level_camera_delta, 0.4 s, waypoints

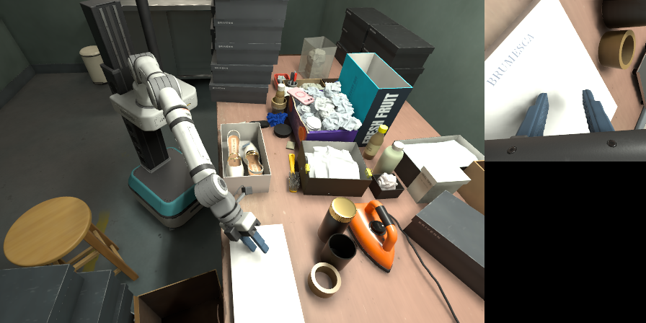R 58 684 304, 59 72 -37, 62 -69 -38, 41. Camera 742, 1 73 69, 100 -2 0

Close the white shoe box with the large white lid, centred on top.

R469504528501500501503
